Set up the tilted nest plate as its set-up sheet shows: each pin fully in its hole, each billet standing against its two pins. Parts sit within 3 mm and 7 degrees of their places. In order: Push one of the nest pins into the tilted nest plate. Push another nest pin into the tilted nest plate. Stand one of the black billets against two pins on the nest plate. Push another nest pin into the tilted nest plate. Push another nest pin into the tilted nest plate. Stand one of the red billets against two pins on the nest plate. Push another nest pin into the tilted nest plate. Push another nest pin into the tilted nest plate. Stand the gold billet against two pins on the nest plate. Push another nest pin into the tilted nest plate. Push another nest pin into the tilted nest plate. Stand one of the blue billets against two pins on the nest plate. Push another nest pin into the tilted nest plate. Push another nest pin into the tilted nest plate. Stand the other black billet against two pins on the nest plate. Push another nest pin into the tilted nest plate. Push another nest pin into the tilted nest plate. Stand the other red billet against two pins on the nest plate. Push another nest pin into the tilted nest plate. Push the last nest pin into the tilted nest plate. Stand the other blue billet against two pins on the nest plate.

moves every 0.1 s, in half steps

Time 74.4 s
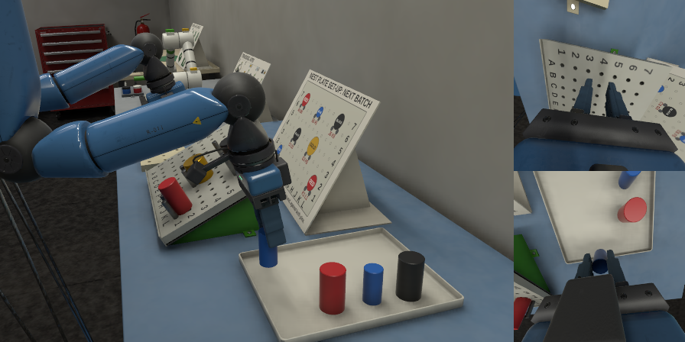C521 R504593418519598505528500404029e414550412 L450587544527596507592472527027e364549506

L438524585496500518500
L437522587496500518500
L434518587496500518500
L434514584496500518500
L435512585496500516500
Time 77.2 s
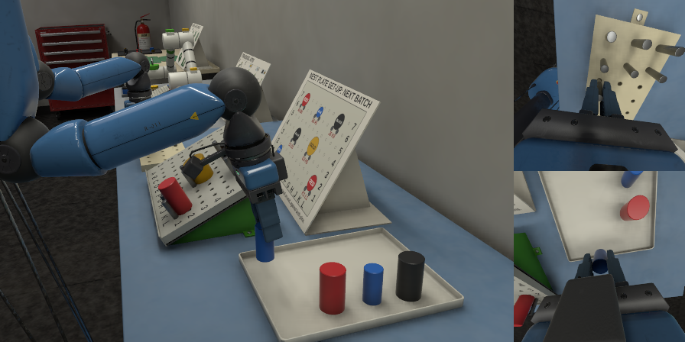C521 R502591421519598505528500404029e413550412 L414605592500600500596500528011e369544526

R465460544501500496500 L511430483
R455450557501500496500 L527434459501500496500
R452446565503500494500 L545450432501500493500
R454444570504500493500 L555464416501500490500
R455446571504500490500 L560472413503500489500
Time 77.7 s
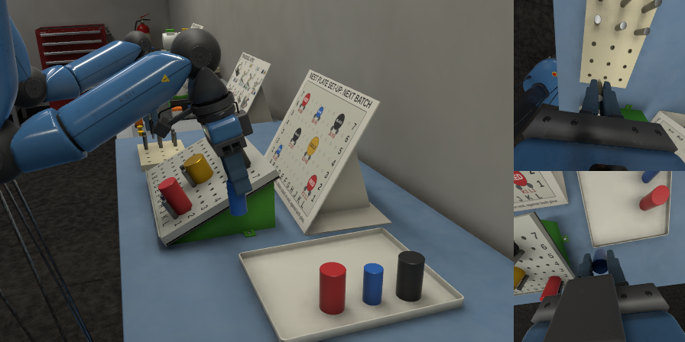C521 R490577438525597507527499404029e405550409 L424590577506600502596494528011e368546519

R458448574506500489500 L562476415503500486500
R459450578506498489500 L562476415503500483500
R459452581504498487500 L562476415504500482500
R462456584506500486500 L562476415506500480500
R467462582506500486500 L565476415504502479500
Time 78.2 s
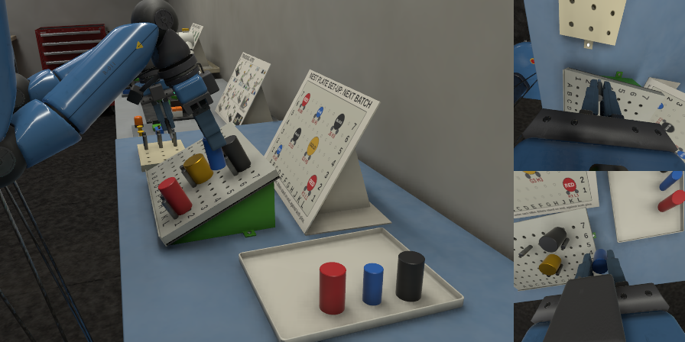C521 R479564460538592510528499404029e406550405 L441583553522597507593477527011e364549508

R472468577504500487500 L565474415504502479500
R482478561504500490500 L563474416504500482500
R490486541 L565474418503500483500
R496492521503498497500 L565474418503500486500
L565474418504500487500
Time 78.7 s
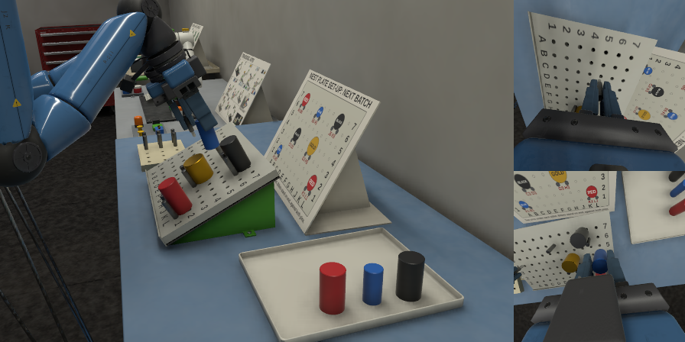C521 R476560472544589513528500404029e412550408 L458576530536592511589462526011e364549503

R500500500500500500500 L562482423503500489500
L556494432
L542508457500502497500
R500498500 L528516483
L511512497499500499500
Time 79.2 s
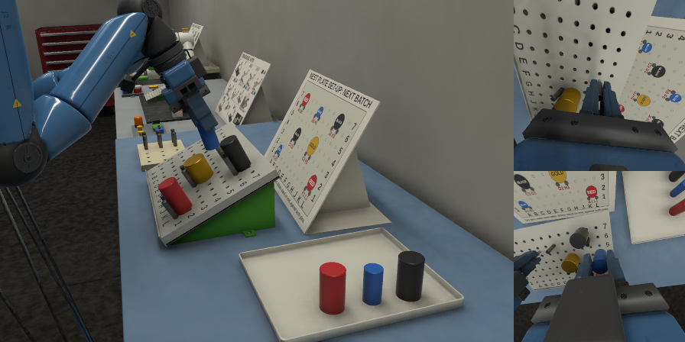C521 R476560471543589512528500404029e412550408 L470577517540591512587458525011e370548502

L501504501
hold
hold
hold
hold
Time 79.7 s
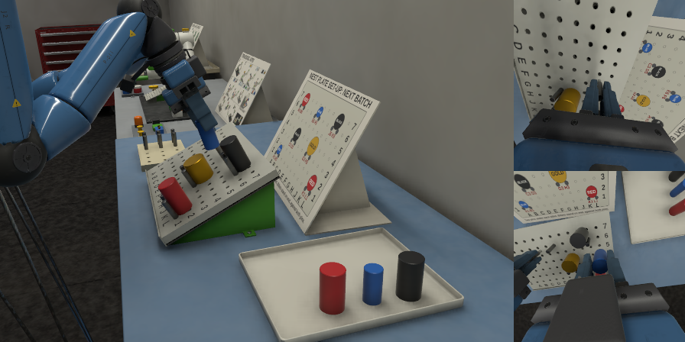C521 R476560471543589512528500404029e412550408 L470577518541591511587458525011e370548502

L506514503
L511528506
L513530507
L510526504
L510520501
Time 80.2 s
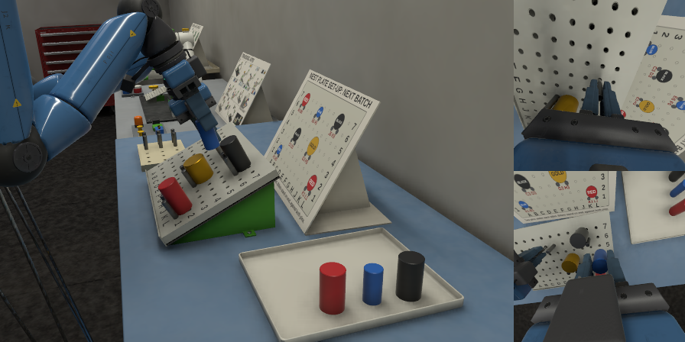C521 R476560471543589512528500404029e412550408 L473584519540591511587458525011e371548502

L507516501
L507516501
L507516501
L504510501
hold
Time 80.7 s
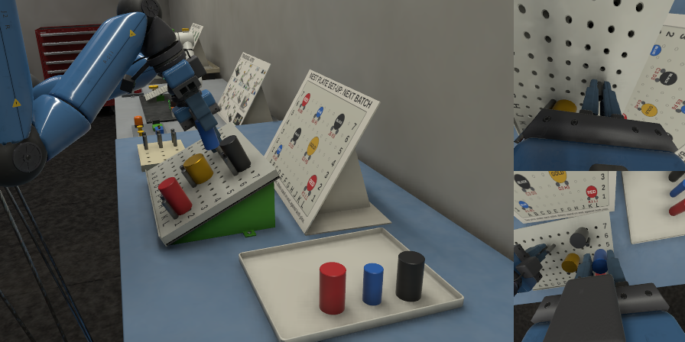C521 R476560471543589512528500404029e412550408 L475588519541591511587458525011e372547502

hold
hold
L500500500
R500500500
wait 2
L500500500500500500516
hold
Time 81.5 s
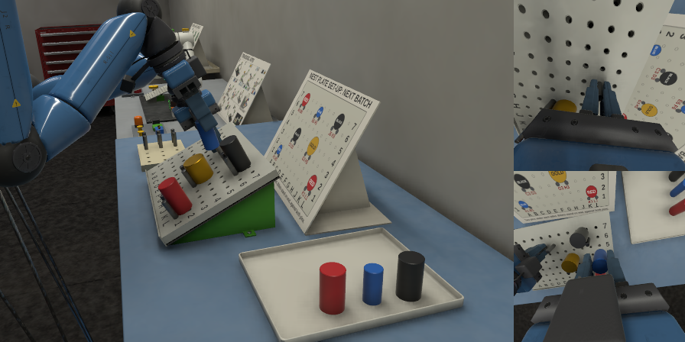C521 R476560471543589512528500404029e412550408 L475588519541591511587458525011e372547502

hold
hold
hold
R497498509 L496488499
R496496521 L489476497
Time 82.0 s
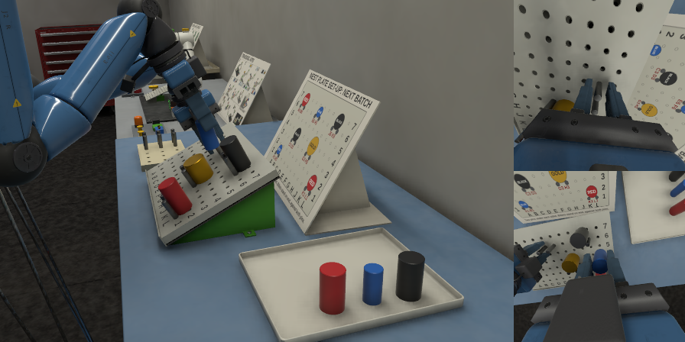C521 R476560472543589512528500404029e412550409 L474587519541591511587458525027e372547502

R493494544500500497500 L476464510
R490492567501500496500 L465458530
R489494585504500493500 L459478555499500504500
R491496598504500490500 L461504582499500507500
R496504600504500487500 L462520595497500511500
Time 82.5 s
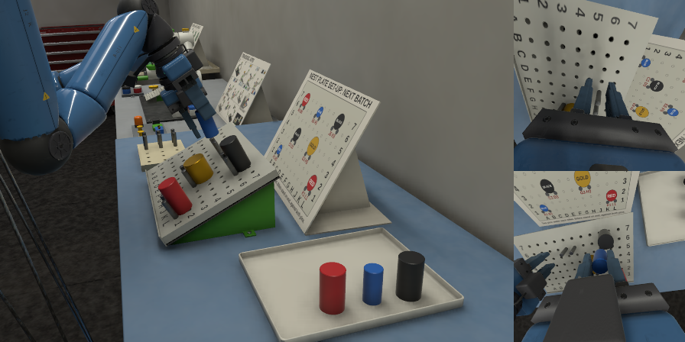C521 R474559491549586513527500404029e418550421 L465581531539592511588460525027e369548504

R503514599504500487500 L464526596496500513500
R509530593506498489500 L465528595497500514500
R512544585504498490500 L464526594496500516500
R513554558 L461524594496500518500
R511558531503500497500 L460522595496500518500
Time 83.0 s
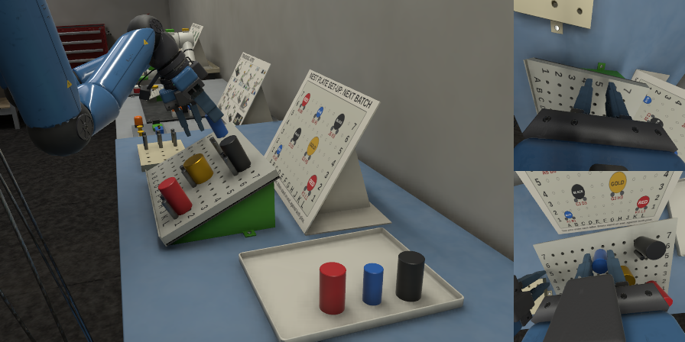C521 R476568515557581515527499404029e421547433 L456588557525597506593474526027e373546513

R510552510 L458520594496498518500
R507540501 L458516594496498518500
R503526497 L455514594497500517500
R500516497 L455514594496500516500
R499508499499500499500 L455512594497500514500
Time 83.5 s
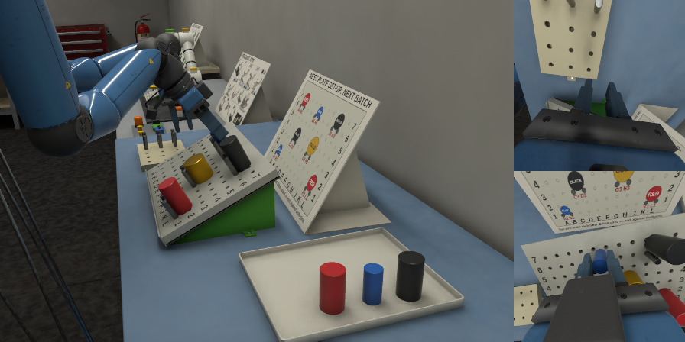C521 R478578516557580516527500404029e420548432 L444593583509600502596491528027e381540528

L454510595499500513500
L454518592499500510500
L458528588499500507500
L471544564500500506500
L485560533
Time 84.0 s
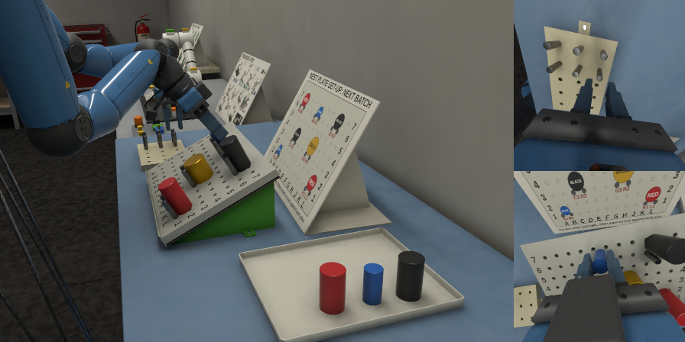C521 R478578516558580516527499404029e420548432 L433600607500600499596500528027e385530544

L494558511
L500540503
L501520499
hold
hold
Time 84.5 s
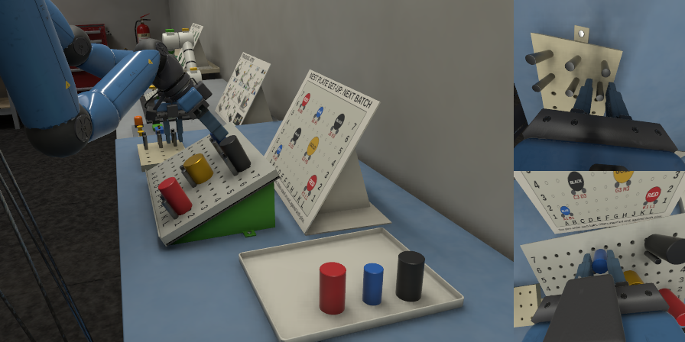C521 R478578516558580516527499404029e420548432 L432610608500600500596500528027e386528547

hold
R500500500500500500500
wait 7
R500500500500500500537 L500500500500500500473
hold
hold
hold
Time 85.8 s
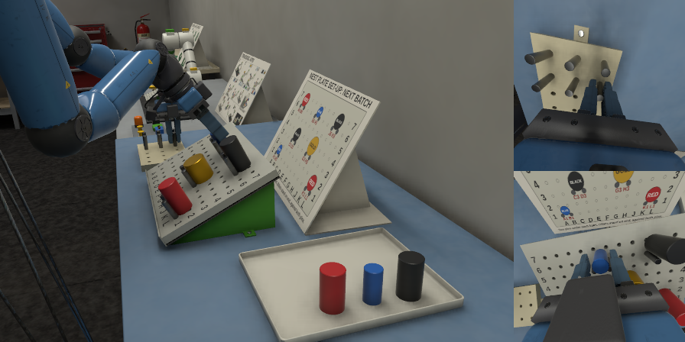C521 R478578516558580516527499404046e420548432 L432610608500600500596500528011e386528547

hold
hold
R499498499 L500498500
R494488497 L500484500
R489476494501498501500 L501464499
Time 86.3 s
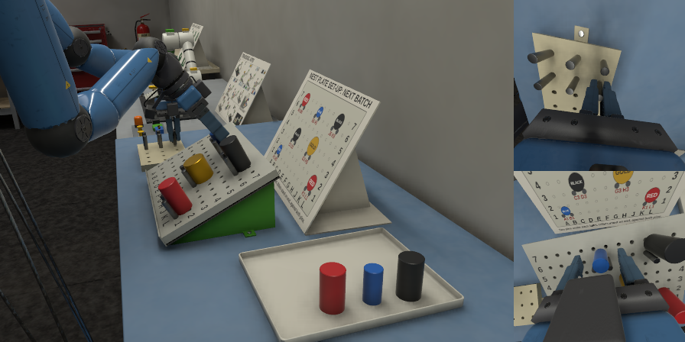C521 R477576516558580516527500404066e420548432 L432607609500600500596500528011e386528547

R487458485 L501444490
R493442470 L501432479
R517446449499502501500 L503436449500500497500
R545462432499502504500 L507452419501500493500
R562480423497500506500 L509468402501500490500
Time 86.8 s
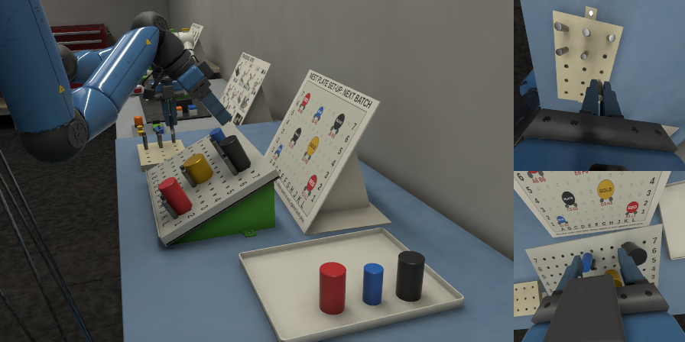C521 R482564503556582516528500404066e420549427 L433592595504600502596496528011e380537535

R569492422497500506500 L512474397503500489500
R570500423497500509500 L512480397503500486500
R570504426497500509500 L512482397503500483500
R570508426497500509500 L514484398504500482500
R569510425496502510500 L516484398504500482500
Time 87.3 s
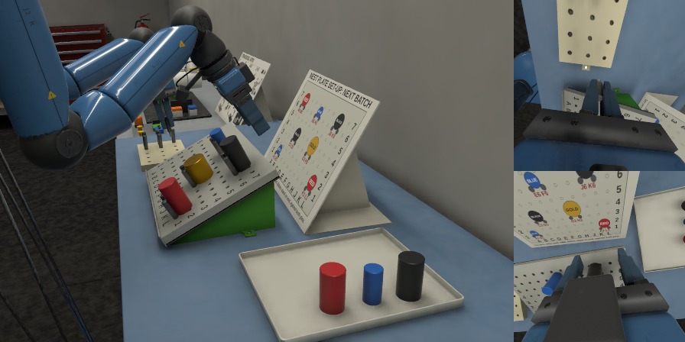C521 R501565482548586515528500404066e422549421 L437587567519598506594480527011e368547515

R567512423494502511500 L518484397504500482500
R567514423496500513500 L519486398504500482500
R566516425496500513500 L519488398504500482500
R566520425494500511500 L521488399504500482500
R566520425494500511500 L521490399504500484500
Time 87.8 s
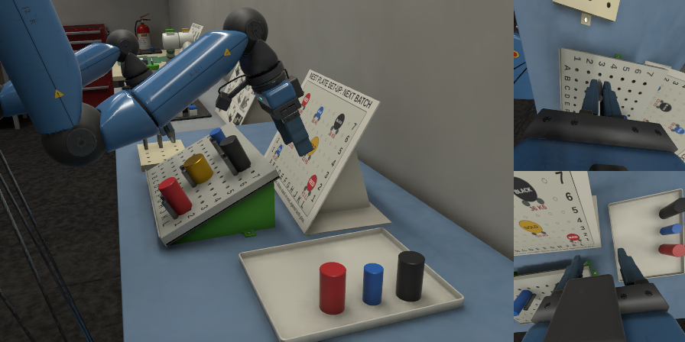C521 R520570461537592511528500404066e431548421 L442583539535593511589464526011e353550500

R563522425496502513500 L522494401501502487500
R562522423497502511500 L525502409500502492500
R563524422496500510500 L528512421500500494500
R565526423496500510500 L522522449
R563528425496500510500 L515524479
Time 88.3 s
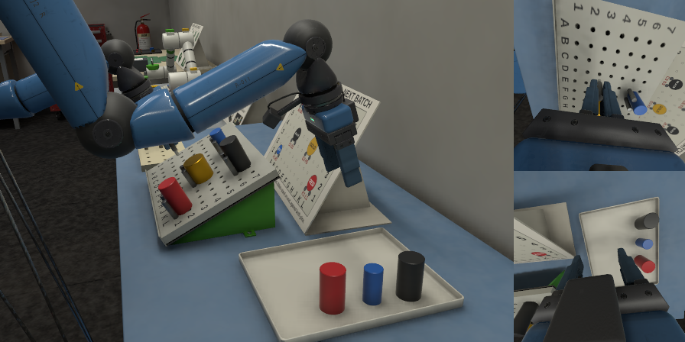C521 R537577439527596508528500404066e445545419 L447586519540591512587458525011e347550499

R560528425496500510500 L510516496
R560528425497500509500
R559530423497502506500
R559532423499502504500
R553538432497500503500
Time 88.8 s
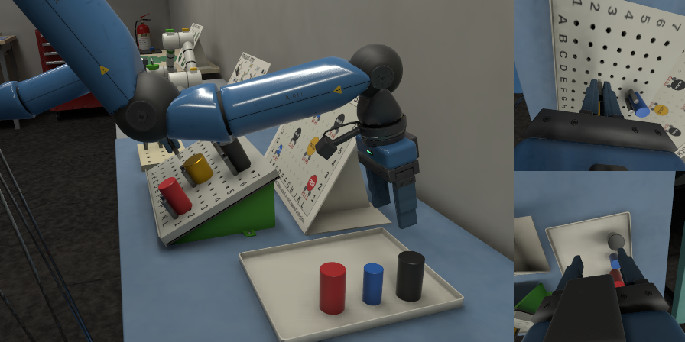C521 R554586418520598506528501404066e461537414 L448587519540591511587458525011e348550499

R545542443499500501500
R528538466
R513528487
R503516497499500499500
hold
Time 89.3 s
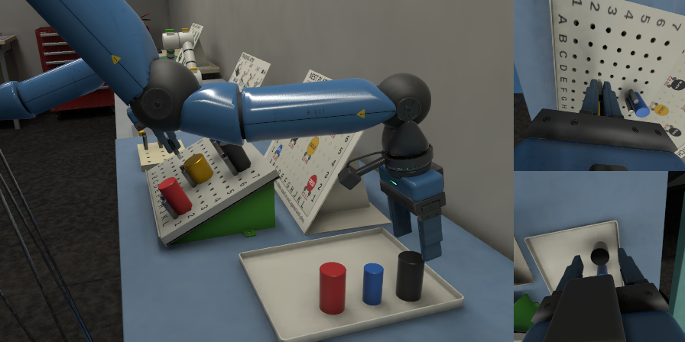C521 R559594411519598506528500404066e468533410 L448587519540591511587458525011e348550499

hold
hold
hold
R499522501 L506514503
R499542501 L511528506
R497552500 L514530506
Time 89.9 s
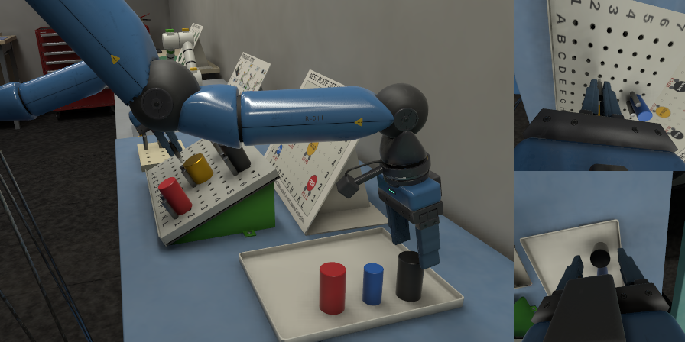C521 R559599411519598506528500404066e468533411 L450590520540591511587458525011e349550499

R500552500 L513526504
R500542500 L509520503
R499526499 L506516503
R497512500 L507516501
L507516501
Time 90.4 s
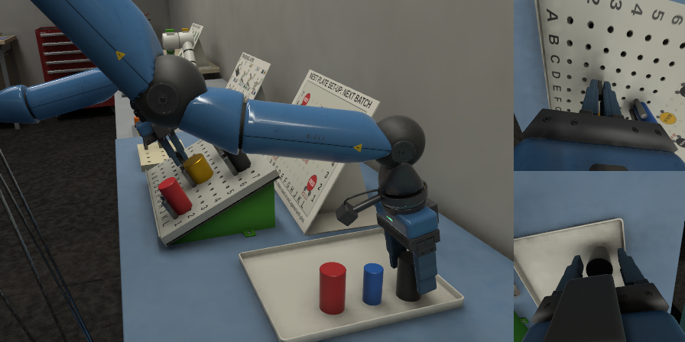C521 R558609411519598506528500404066e470531410 L453596521540591511587458525011e351550499

L504510501
hold
hold
L501502501500500500500
L501500501
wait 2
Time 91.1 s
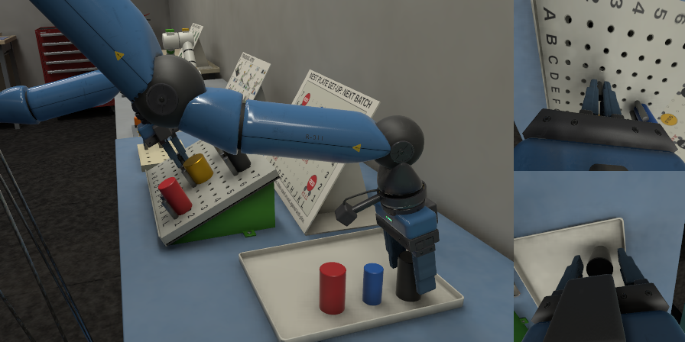C521 R558609411519598506528500404066e470531410 L453597521541591511587458525011e351550499

hold
L500500500
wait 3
R500500500500500500460 L500500500500500500516
R500500500500500500460
R500498500500500500460
hold
R500500500500500500460
R500500500500500500460
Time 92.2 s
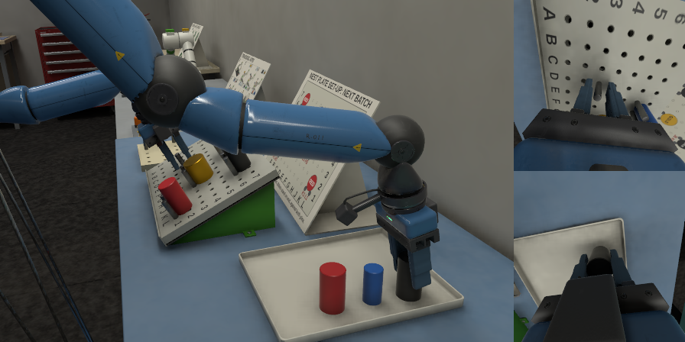C521 R558609411519598506528500404040e470531410 L453597521541591511587458525027e351550499

R500500500500500500490
R500492500500500500490 L496492499
R500482500500500500490 L490480499
R500464500 L480468509
R500450500 L470458527
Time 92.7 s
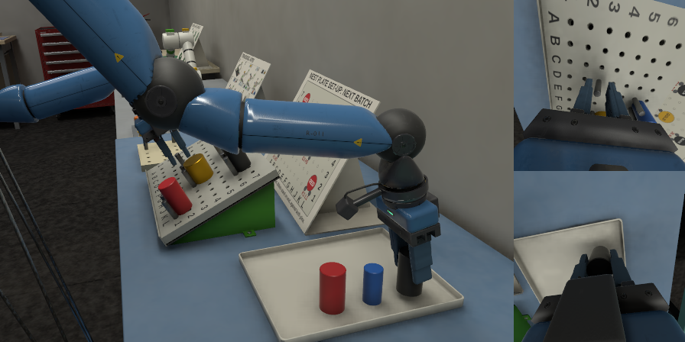C521 R559605411519598506528500404040e469532411 L451593521540591512587458525027e349550499

R500448500 L464468554499500504500
R499456501 L464492582497500509500
R499472501 L468510598497500511500
R501488501 L469518602497500514500
L472518602496500518500
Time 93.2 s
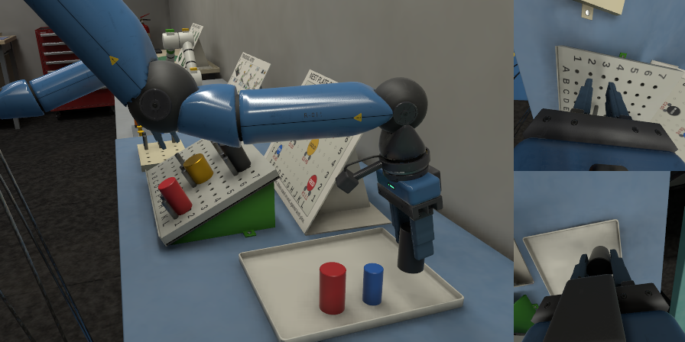C521 R558596412519598506528500404040e467533411 L442591543533594509590466526027e353550501

L469518602494500520500
L467516602494500520500
L465512601496500521500
L464508602496498521500
L464506602496498518500
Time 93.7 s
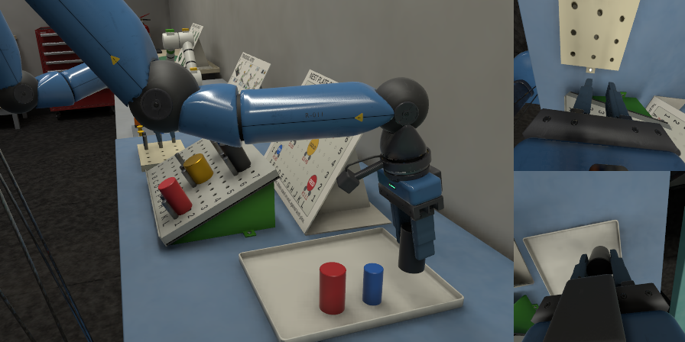C521 R559596412519598506528500404040e467533411 L433595571515599504595485527027e367547515

L465506601496500518500
L464504599497500517500
L464506599499500513500
L464512599499500510500
L471530578499500507500
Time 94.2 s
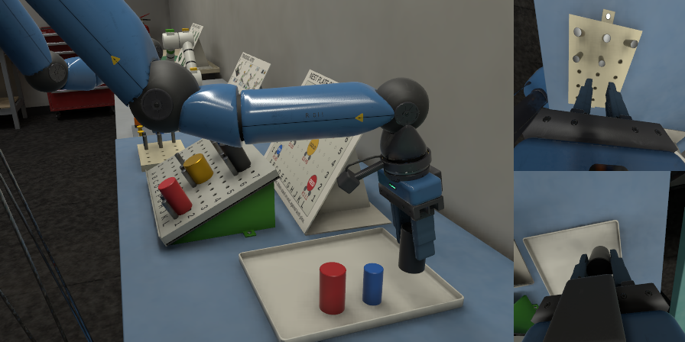C521 R559596412519598506528500404040e467533411 L424598599501600500596499528027e376539534

L483554545
L493558518
L499542504
L501522499
hold
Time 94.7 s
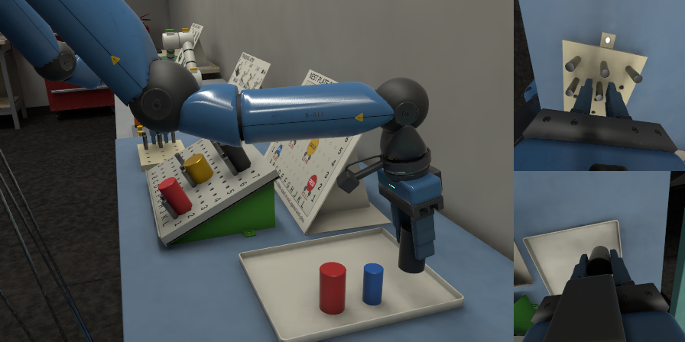C521 R559596412519598506528500404040e467533411 L421609606500600500596500528027e378536540

L501502499
hold
hold
L499500499
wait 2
R499496499
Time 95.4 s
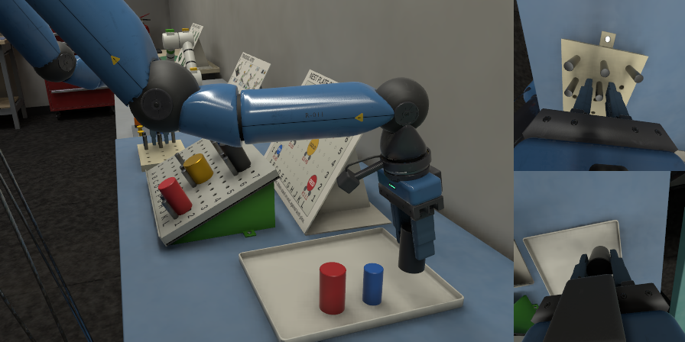C521 R559596411519598506528500404040e467533411 L421610605500600500596500528027e378536540

hold
R497498500
hold
hold
L500498500500500500473
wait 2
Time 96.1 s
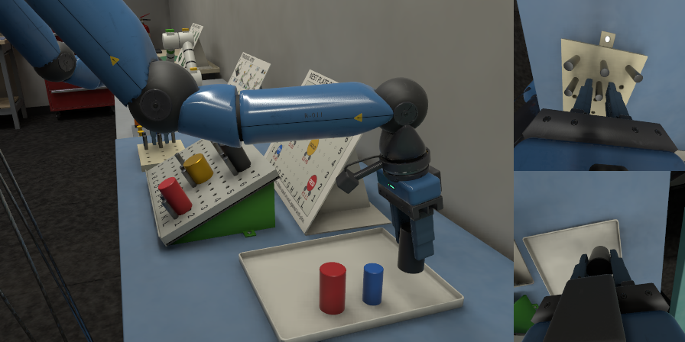C521 R558596412519598506528500404040e467533411 L422610605500600500596500528023e378536540

hold
hold
hold
R499496501 L499496501
R492490509 L499482501
R483482523 L500462497
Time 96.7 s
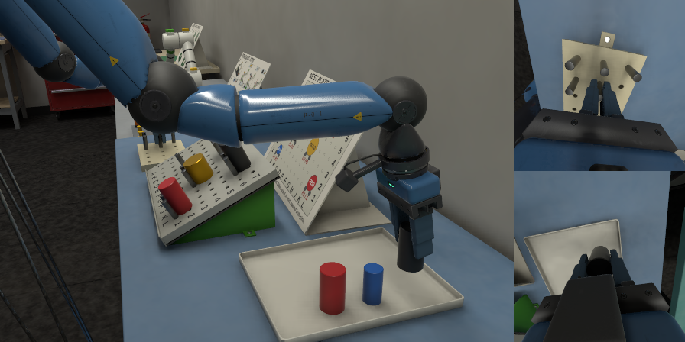C521 R558595412519598506528500404040e466534411 L422608606500600500596500528011e378536540

R469468543 L501440487
R455456557500500497500 L505430472501500499500
R447450568 L512442442501500496500
R444448574501500496500 L518460414501500490500
R442448578501500496500 L523474399501500487500
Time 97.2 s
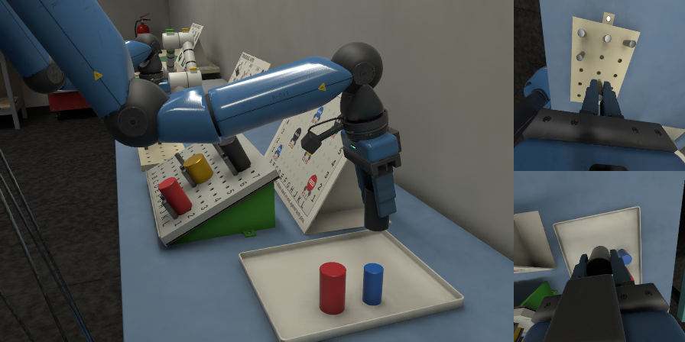C521 R546584429522597506528499404040e455540417 L424593593504600502596495528011e373542529

R440450578503500494500 L526482397503500486500
R441452577503500494500 L529484397504500482500
R440454578504500493500 L531484398504500479500
R438456580503500491500 L531484398506500477500
R437458578503500491500 L529484399506500477500
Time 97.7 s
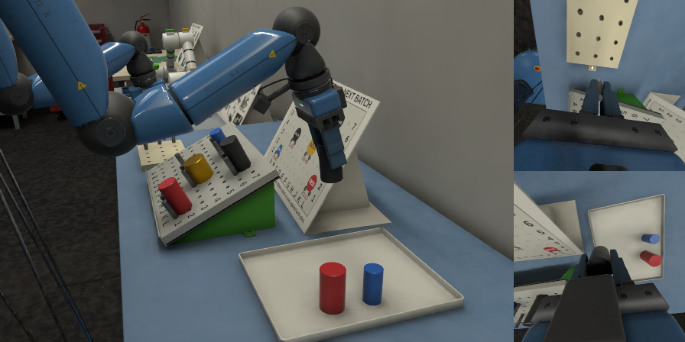C521 R530571450529596508527500404040e443545422 L432588565521598507594478527011e362549509

R434458578504500490500 L531482398504500479500
R434462578504500490500 L532482399504500482500
R434466578504500490500 L532482399504502482500
R433470577504500490500 L533486401503502483500
R433474574503498489500 L533496409503500489500
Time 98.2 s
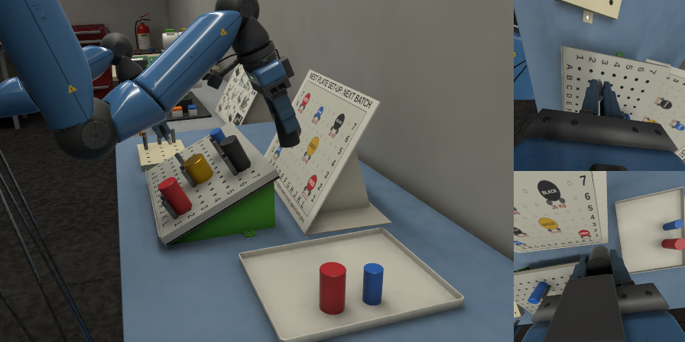C521 R512561472538592511527500404040e433547426 L441584538538592511588461525011e348550498

R438480565503498491500 L534506423501500493500
R454486550503500494500 L527514453
R470492533501500496500 L518520482
R486496514 L510514496
hold
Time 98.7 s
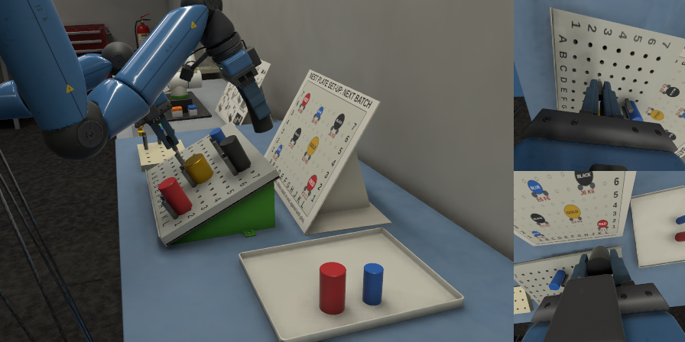C521 R501558484543589512528499404040e429548427 L446587527541591512587458525011e347550498

hold
L500502500
L504514501
L511526503
L513530504
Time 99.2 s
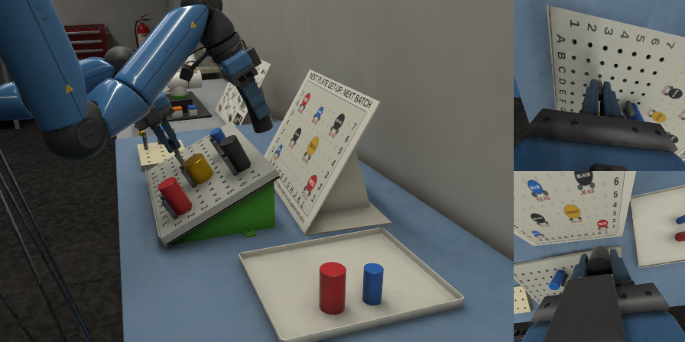C521 R501558484543590512528500404040e429548427 L448590527540591512587458525011e348550499

L511526503
L509520503
L507516501
L507516501
L507516501
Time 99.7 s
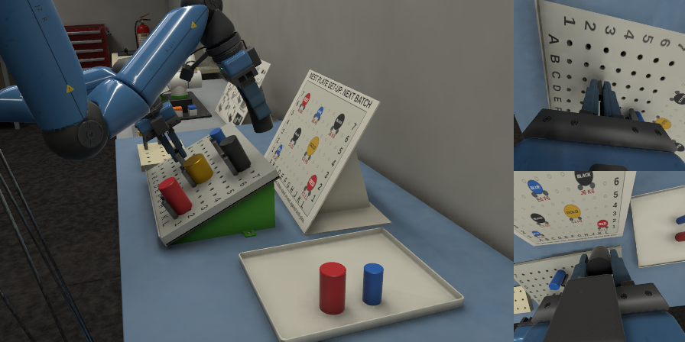C521 R501558484543590512528499404040e429548427 L450596528541591512587458525011e350550499

L506510500
R500498500
hold
hold
L501500501
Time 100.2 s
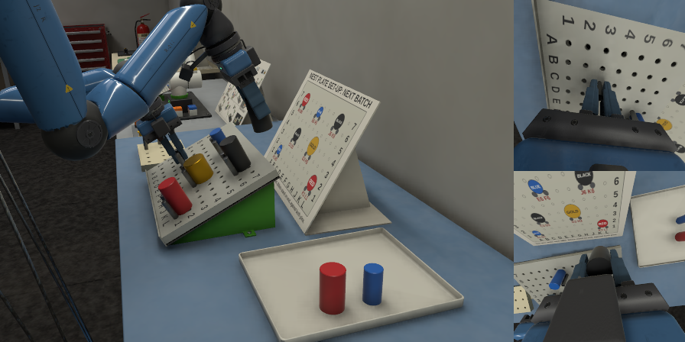C521 R501558484543589512528499404040e429548427 L451597528541591512587458525011e350550499

hold
hold
hold
L500500500
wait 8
L500500500500500500516
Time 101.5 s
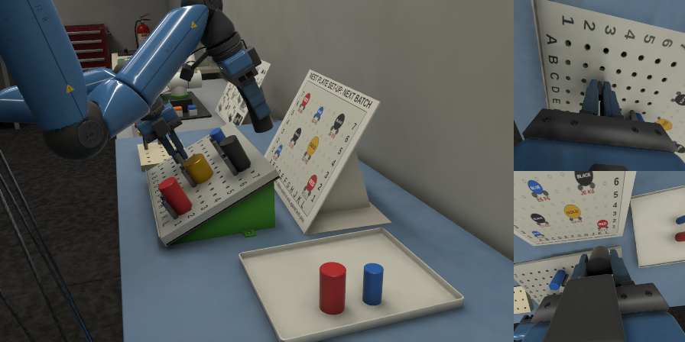C521 R501558484543590512528500404040e429548427 L451597528541591512587458525011e350550499

hold
hold
hold
R496498504 L496494499
R487496513 L491482497
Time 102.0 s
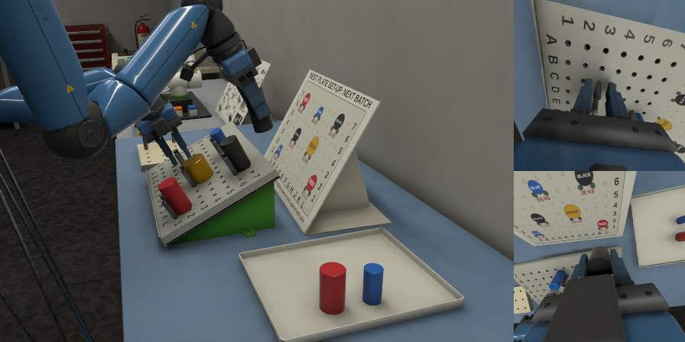C521 R501558484543590512528500404040e429548428 L451596528541591512587458525027e350550499

R472494526501500499500 L483470500
R454494544 L472458514
R441496560501500496500 L459462538499500504500
R433496568501500493500 L455484565497500509500
R427498571503500494500 L458506585496500510500
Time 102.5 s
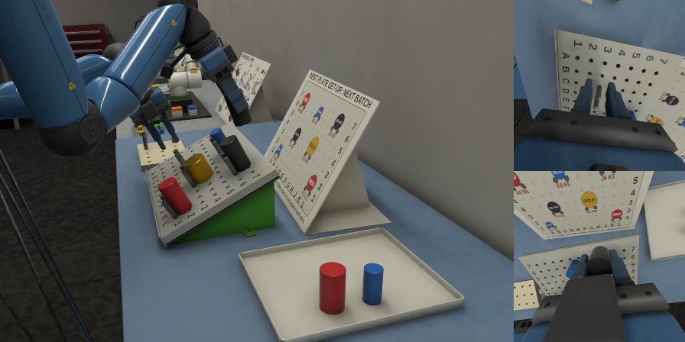C521 R488557497546588513527499404040e426547431 L442589536538592511588461525027e348550498

R425504573503500494500 L461518594496500513500
R425512567503498491500 L462522592497500517500
R423524558504498490500 L461520591496500518500
R423536553504500490500 L458518591494500520500
R424546549503500491500 L455514591496498521500
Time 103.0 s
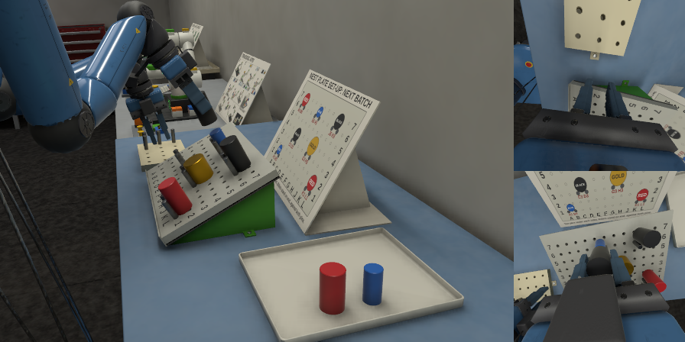C521 R467563515553583515527500404040e419547435 L432594561524597506593475527027e358550506

R432556546503500494500 L455510591496498521500
R445570541501500496500 L454508589496500521500
R462578533501498496500 L452504591496500518500
R485574518 L451502589497500517500
R501562507 L452504588497500514500
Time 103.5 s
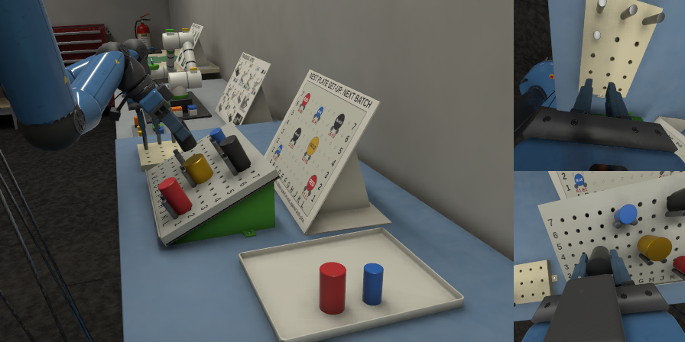C521 R455582525558580516528499404040e416547437 L419596587506600501596494528027e368546522

R504544501501500501500 L452512585497500511500
R503528500 L461528571500500508500
R501518499 L478550543
R500510497 L492558517
R499502499 L497546503
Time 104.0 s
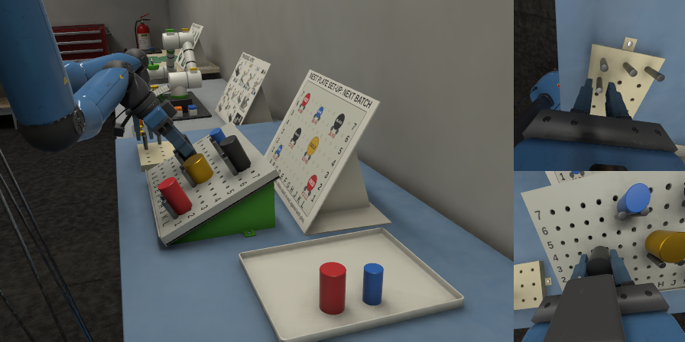C521 R455590526557580516528500404040e416547436 L411606603500600500596500528027e371541534

L500526497
L501510499
L500504500500500500500
L500500500
hold
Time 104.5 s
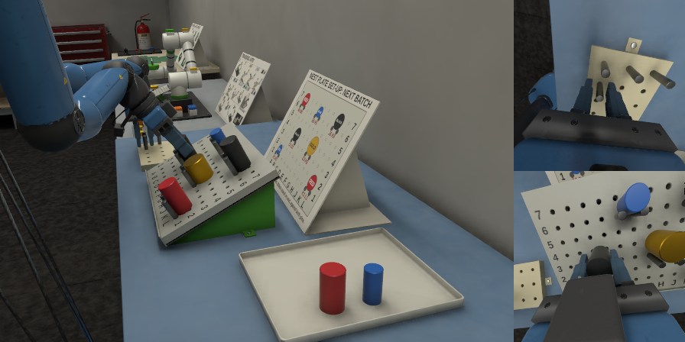C521 R455590525557580516528500404040e416547436 L410610602500600500596500528027e371541534

hold
hold
R500498500500500500500
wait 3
R500500500500500500526 L500500500500500500473
hold
hold
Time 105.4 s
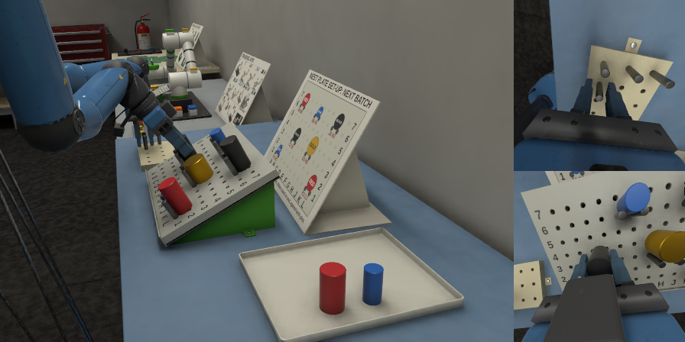C521 R455590525557580516528500404040e416547436 L411610602500600500596500528027e371541534

hold
hold
hold
hold
hold
R499494499 L499494499
